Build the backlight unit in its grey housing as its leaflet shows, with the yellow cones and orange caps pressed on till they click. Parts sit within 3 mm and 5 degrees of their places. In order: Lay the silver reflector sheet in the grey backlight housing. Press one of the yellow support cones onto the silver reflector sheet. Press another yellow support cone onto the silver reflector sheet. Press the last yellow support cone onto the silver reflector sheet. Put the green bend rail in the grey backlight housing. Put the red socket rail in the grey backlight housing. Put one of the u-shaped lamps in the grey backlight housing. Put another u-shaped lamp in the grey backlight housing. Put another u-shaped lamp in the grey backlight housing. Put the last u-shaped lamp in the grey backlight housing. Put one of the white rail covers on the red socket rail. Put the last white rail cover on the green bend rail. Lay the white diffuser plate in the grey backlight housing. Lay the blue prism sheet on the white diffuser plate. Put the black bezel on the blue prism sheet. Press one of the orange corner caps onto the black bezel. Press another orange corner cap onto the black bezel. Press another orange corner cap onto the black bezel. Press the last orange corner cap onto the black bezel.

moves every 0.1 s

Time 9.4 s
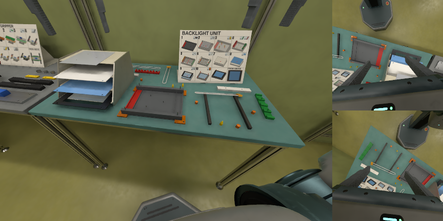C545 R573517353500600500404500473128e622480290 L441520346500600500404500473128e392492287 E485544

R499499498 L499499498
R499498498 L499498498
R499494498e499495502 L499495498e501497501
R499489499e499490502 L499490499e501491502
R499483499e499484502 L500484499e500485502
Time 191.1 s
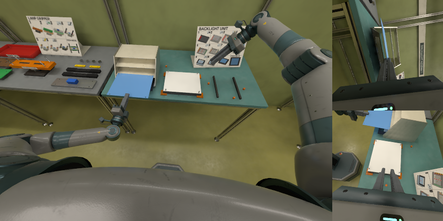C558 R573614414442581505509500600020e614560325 L438644368509501600501400501001e357611273 E506557

L534496449e515526488
L553497467e533541500
L567497482e548552510
L573498489e557554514
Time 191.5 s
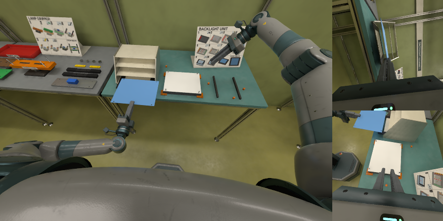C558 R574614415442581506509500600020e614560325 L451643355509501600501400501001e365622271 E506557

L574497491e562552514
L575497492e566548513
L574497491e569544512
L574498491e571540511
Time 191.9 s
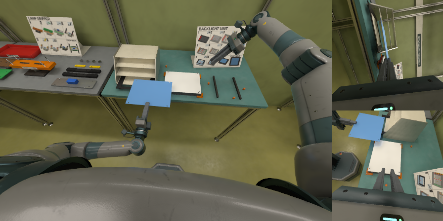C558 R573614414442581506509500600020e614560325 L475643353509501600501400500001e385638275 E506557

L574498491e572535510
L574498492e573530508
L574498492e574525507
L573498494e574520507
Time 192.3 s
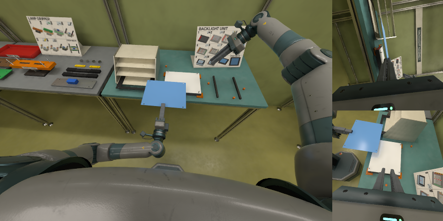C558 R573614414442581506509500600020e614560325 L499643350509500600501400500001e409649278 E506557

L571498503e572513511
L566498516500501499500e568506516
L554498535499501499500e555498525
L540497551498501500500e541491532
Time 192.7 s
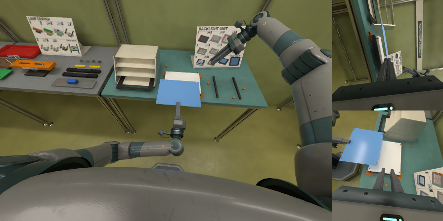C558 R573614414442581506509500600020e614560325 L521643355509500600500400500001e431653282 E506557

L524497563497501500500e527485538
L513497569497500500500e518481539
L507498572497500500500e513479540
L505499570e512479537
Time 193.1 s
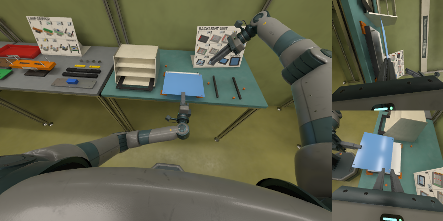C558 R573614414442581506509500600020e614560325 L529642376509504600501400504001e439648294 E506557

L503508556498501500500e509484527
L501517538e507490516
L499517519
L498511507
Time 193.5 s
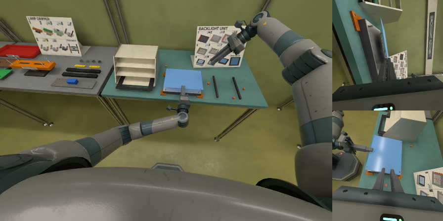C558 R573614414442581506509500600020e614560324 L530645390509506599501400506001e442644300 E506557

hold
hold
hold
hold
hold
